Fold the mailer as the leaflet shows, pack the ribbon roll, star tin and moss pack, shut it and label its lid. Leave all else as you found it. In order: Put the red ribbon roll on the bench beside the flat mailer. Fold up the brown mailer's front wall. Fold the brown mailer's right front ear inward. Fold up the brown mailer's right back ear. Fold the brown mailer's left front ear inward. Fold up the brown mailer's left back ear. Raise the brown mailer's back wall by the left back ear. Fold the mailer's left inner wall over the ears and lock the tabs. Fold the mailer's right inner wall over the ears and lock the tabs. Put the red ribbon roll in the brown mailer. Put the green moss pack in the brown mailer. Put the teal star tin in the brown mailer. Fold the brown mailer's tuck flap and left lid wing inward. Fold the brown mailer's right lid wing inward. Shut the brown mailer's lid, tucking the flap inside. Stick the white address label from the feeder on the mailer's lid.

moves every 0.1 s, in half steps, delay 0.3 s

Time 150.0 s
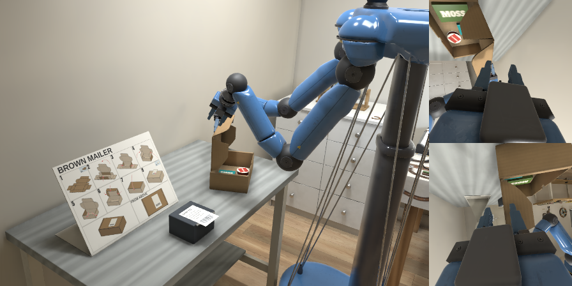C522 R513659671484559421598503482040e590625675 L506621615467579552413453516040e572635560

R484522505502500503500 L527502597483488506500
R484518505502500503500 L522502586484490505500
R489514505 L518502567488494503500
R494508502503500501500 L510500537494496502500
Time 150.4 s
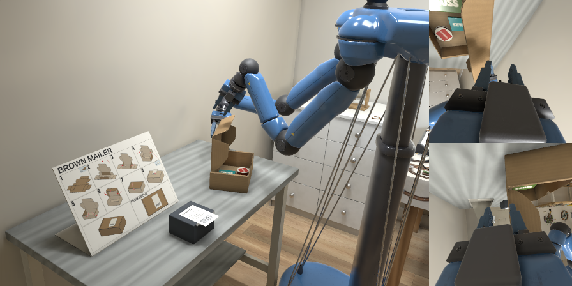C522 R509664673482560422598505482040e587622677 L511618636454584530416448515040e575629580

R497502499 L504500509
hold
hold
hold
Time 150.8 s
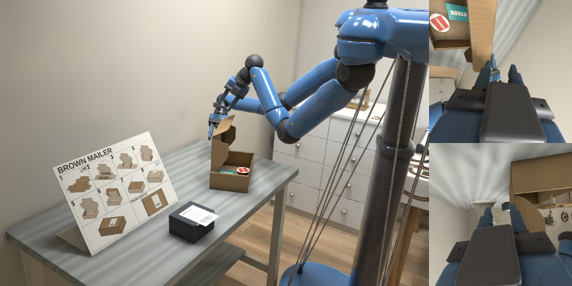C522 R506667674482561423598507482040e585620678 L515619651451585520416448515040e577623591

hold
R501500502
R501500502
hold
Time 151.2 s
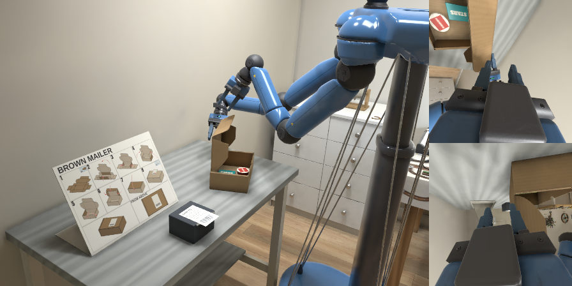C522 R506667673482562423598507482040e585620678 L515619651451585520416448515040e577623591

hold
R497518485499500498472 L498514497500500500530
R496538469501500497500 L498530497
R497552454501500494500 L504542495
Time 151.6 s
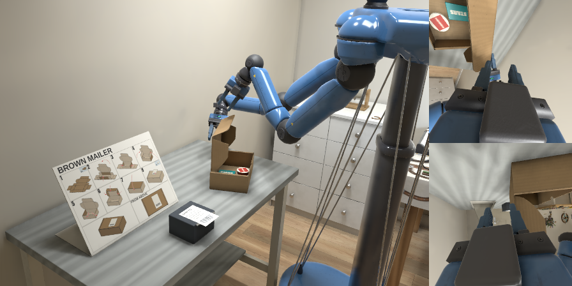C522 R506667674482562423598507482040e585620678 L515619651451585520416448515040e577623591

R494562447503500493500 L513546494499500496500
R493566442503500493500 L529542493498500489500
R496562446503500493500 L543538493497500485500
R507544460 L545538492496500483500
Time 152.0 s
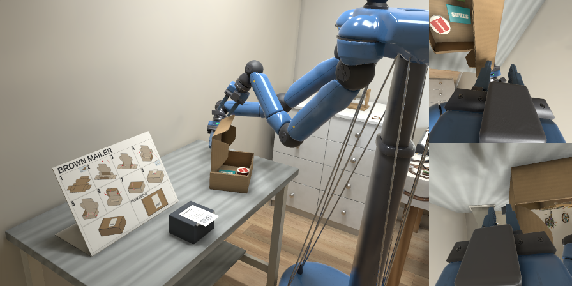C522 R505676666484562423598504482017e584620675 L516626650451585520416448515044e579626588

R516524477 L543544493496500483500
R514510488 L541552493497500481500
L539560494496500479500
L530564495496500479500
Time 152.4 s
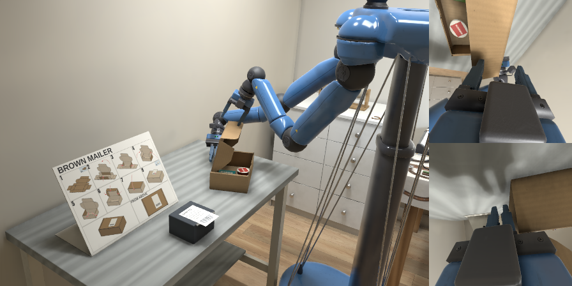C522 R506688656486564424598500483012e581619671 L524635649461590518411458516070e582629585

L524566496497500481500
L519566497497500481500
L515564497496500483500
L515554497499500491500
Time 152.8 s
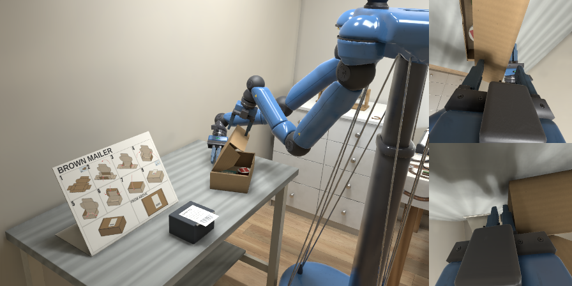C522 R507689655486564424598501482012e584622669 L532648647475596515405473517070e584632581

L515544497
L512536497
L511534498
L506532498
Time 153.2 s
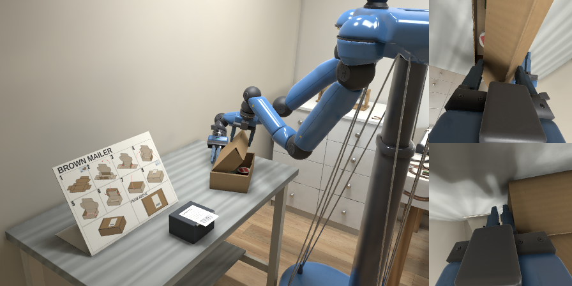C522 R507689655486564424598501482012e583622669 L536660647485598514403482517071e586634578

L504530499
L504526499
L503522501
L498514501
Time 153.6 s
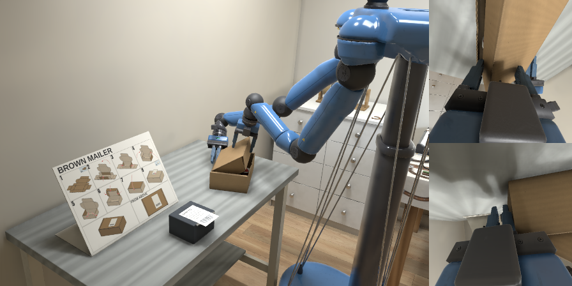C522 R507689655486564424598501482012e583622669 L538667646484598514403482517071e588636575

hold
hold
L500506500501502497523
L506506501499502496500
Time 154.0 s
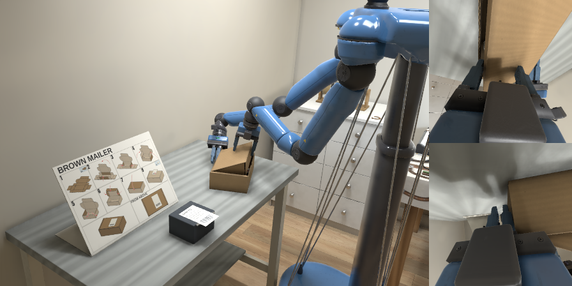C522 R507688655486564424598501482011e583622669 L539670646484598513403482517071e590637574

L510506501498502494500
L514506500500502493500
L516512499499502491500
L514516500500502488500
L512522500500502488500
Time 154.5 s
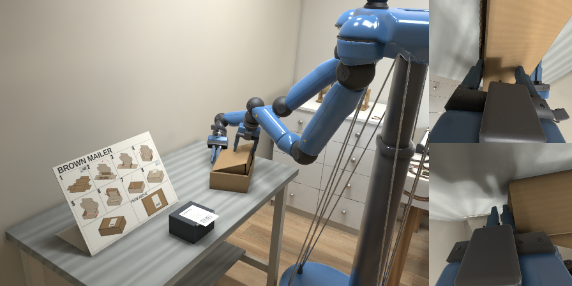C522 R507689655486564424598501482012e583622669 L540671646486598513403483518076e590637574

L506526498497500492500
L504524499498500494500
L503518501
hold
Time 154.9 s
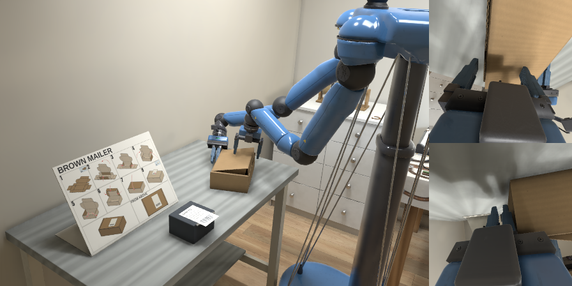C522 R507689655486564424598501482012e583622669 L543674646492599513402490519094e590637574

hold
hold
R501496509501500497488 L503484501500500500460
R504490514 L502462496501502504460
